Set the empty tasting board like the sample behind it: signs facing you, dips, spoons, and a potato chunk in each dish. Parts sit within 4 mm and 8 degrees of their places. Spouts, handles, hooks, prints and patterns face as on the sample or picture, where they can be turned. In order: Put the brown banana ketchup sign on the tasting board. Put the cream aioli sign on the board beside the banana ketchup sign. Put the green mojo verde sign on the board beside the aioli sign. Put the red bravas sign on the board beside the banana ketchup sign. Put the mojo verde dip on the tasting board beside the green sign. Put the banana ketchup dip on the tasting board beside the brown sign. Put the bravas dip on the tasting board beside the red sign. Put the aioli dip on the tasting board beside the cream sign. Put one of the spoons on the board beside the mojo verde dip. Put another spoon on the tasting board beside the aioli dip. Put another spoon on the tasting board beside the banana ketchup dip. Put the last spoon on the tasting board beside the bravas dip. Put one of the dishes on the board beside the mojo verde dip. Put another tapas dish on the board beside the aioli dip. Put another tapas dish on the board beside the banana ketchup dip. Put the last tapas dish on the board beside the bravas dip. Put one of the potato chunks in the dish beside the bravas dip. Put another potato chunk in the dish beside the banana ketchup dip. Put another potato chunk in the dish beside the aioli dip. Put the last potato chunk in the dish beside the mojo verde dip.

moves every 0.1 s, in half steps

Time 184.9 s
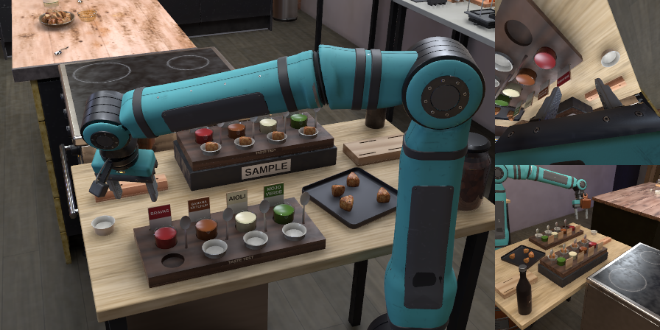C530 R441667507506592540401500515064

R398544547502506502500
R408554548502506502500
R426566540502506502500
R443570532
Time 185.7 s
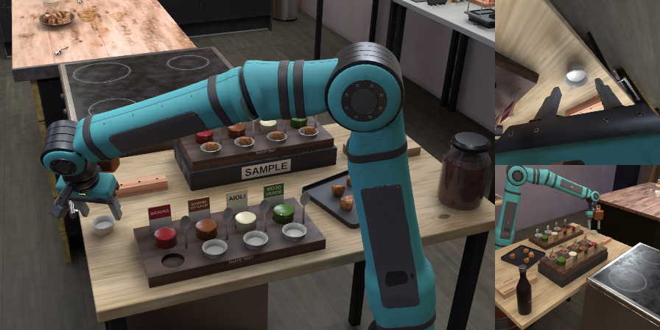C530 R421685517508591540402500519064

hold
hold
R502502500
R502506500
R500514500
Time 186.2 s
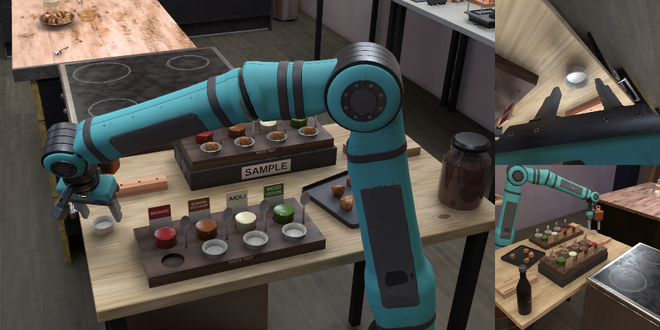C530 R421686517508591540402500519064

R500520500
R502520500
R502514500500500502497
R504506499
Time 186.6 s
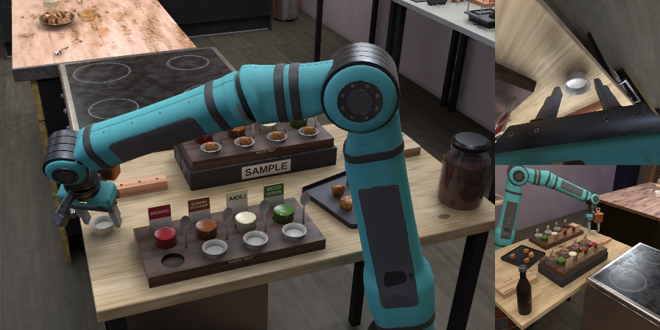C530 R421690517508591540402500519061

R502502500500500500497
R502500500500500500500
R502498500500500500497
hold
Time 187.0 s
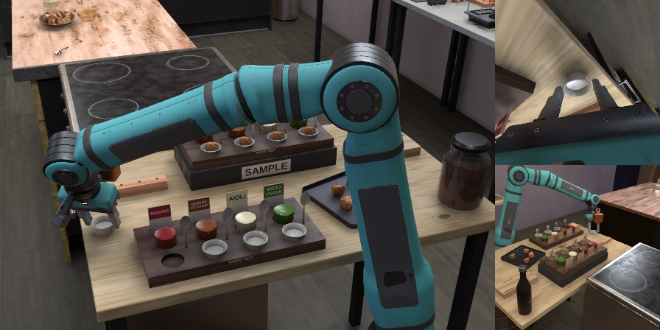C530 R421691517508591540402500519055

R502496500500500500497
hold
R502498498500500500497
hold
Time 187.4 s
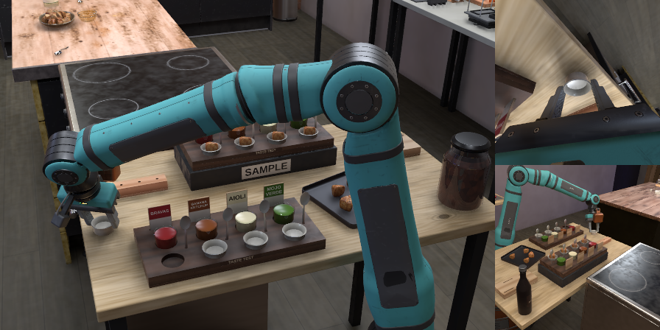C530 R421691517508591540402500519049

R504496497500500500497
hold
R502490500
R502478500
R510460490500502502500
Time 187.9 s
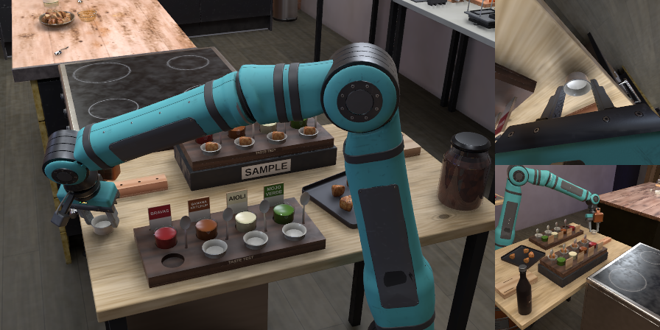C530 R421690517508591540402500519049

R523438473
R539428449500506500500
R554430426500508500500
R567440412500510500500
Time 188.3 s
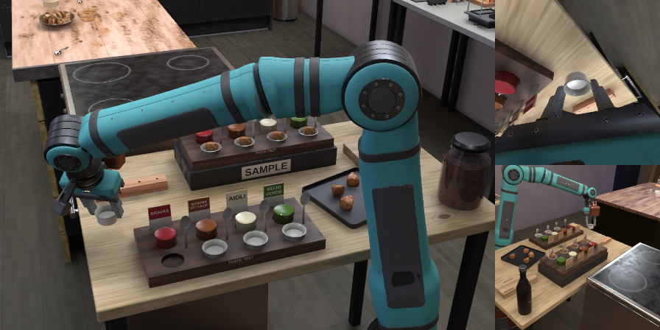C530 R427678509509591540402500522049

R577448407500510500500
R587456411500512500500
R596466417499512498500
R604478427499512498500
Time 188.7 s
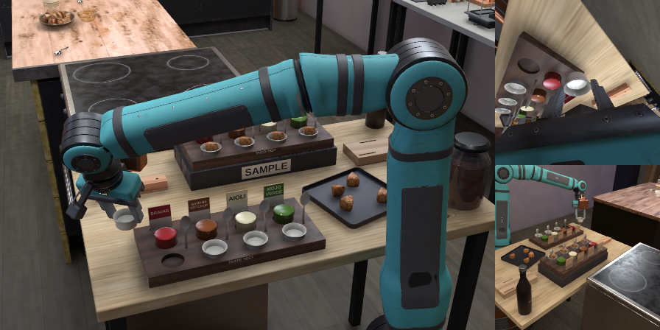C530 R441670493511591540404499529049

R611492437499512498500
R602514453500510500500
R582538468498508501500
R553552481
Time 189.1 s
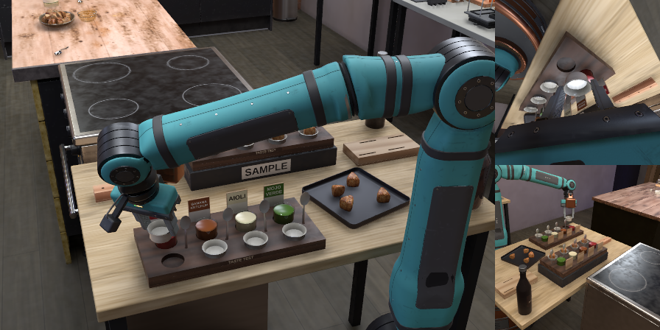C530 R459672484514591539406499535049

R528548490
R513532495
hold
hold
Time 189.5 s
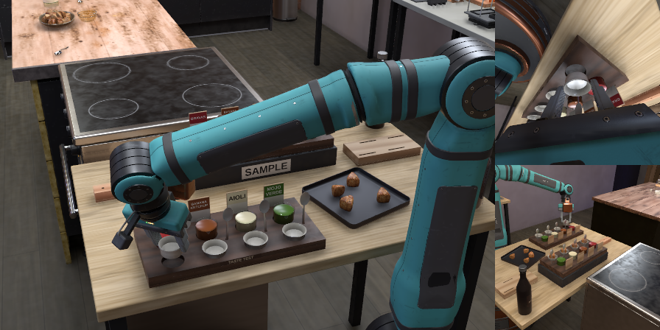C530 R463679482514591538406500535049

hold
R502504499
R503514501
R503526501
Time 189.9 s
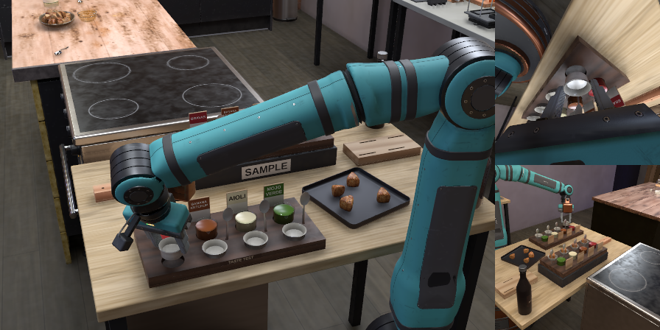C530 R463681482514591538406500535049

R503530501
R502528499
R502522499
R502512499
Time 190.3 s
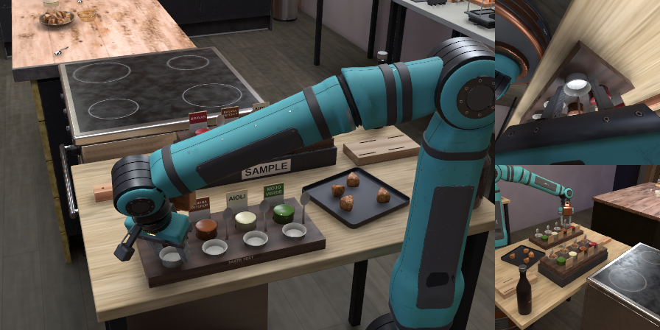C530 R463686483514591538407500536049

hold
hold
R502498499502502499512
hold
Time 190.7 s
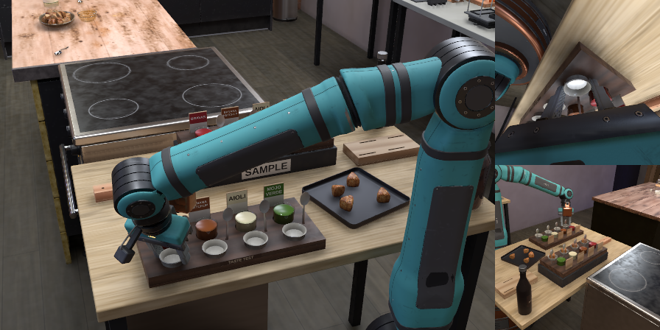C530 R463687483515591538407500536052

R502498499500500500500
hold
hold
hold
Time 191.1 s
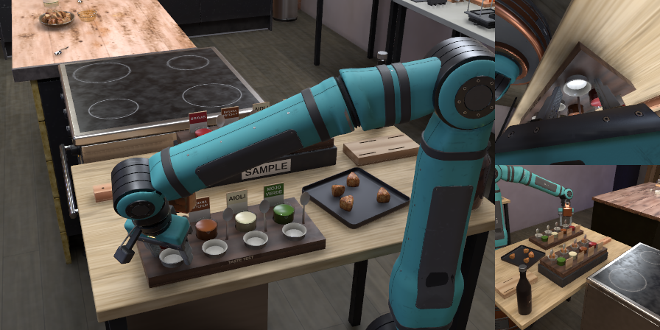C530 R463687483515591538407500536061

R502484499
R502468499
R506438504501504502500
R511414513500508504500
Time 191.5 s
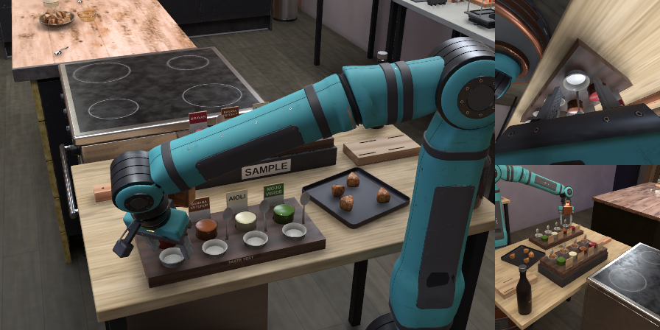C530 R463682483515591538407500536061

R522402534499518509500
R533406555498526512497
R546426569498534516500
R555446573497538517497
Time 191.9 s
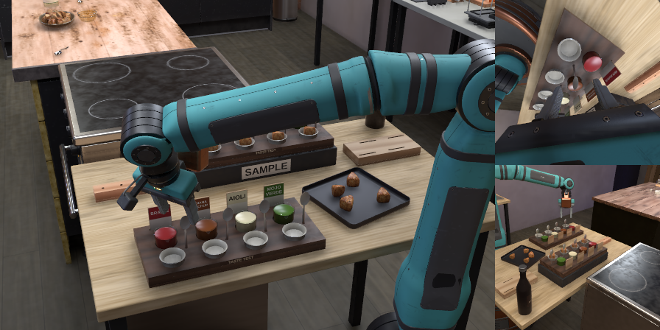C530 R468666492514593535413494549058

R565466573498540517500
R571478571497542517497
R576486568498542517500
R579492563498542515497
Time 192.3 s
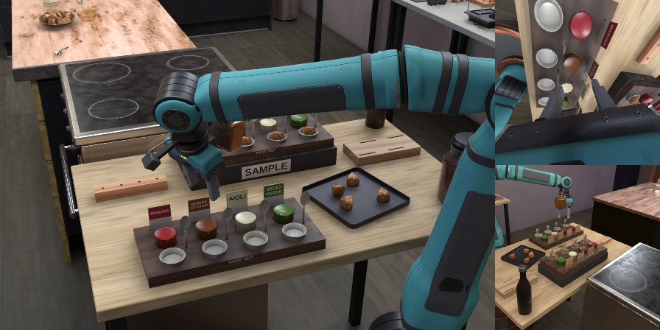C530 R480661505512595529430487570052

R582500559496542516500
R585504558497542516497
R588510553496542515500
R588512552497542512497
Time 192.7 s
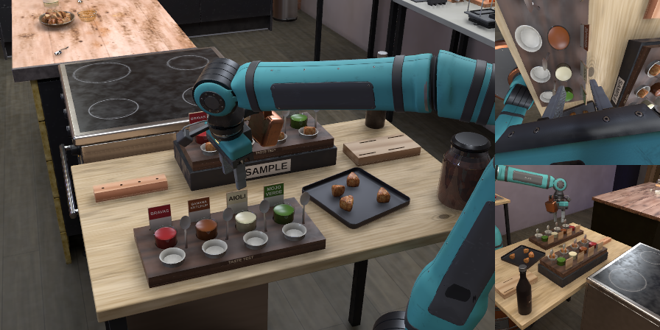C530 R495662516509597523453483587046

R589514551496542511500
R586512552495544511500
R587512554494544511500
R584510554495544511500
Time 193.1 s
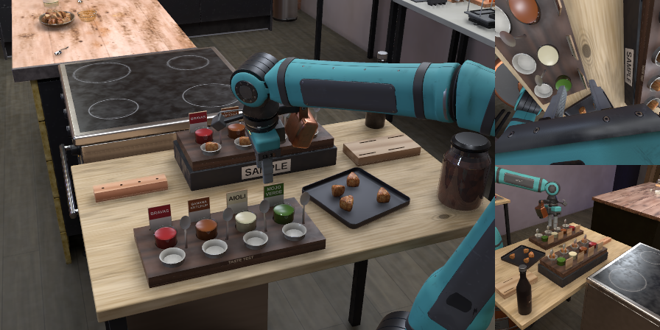C530 R511664525507598517479484597043

R585512553496542509500
R585512554495544507500
R584512556493544508500
R584514558494544508500
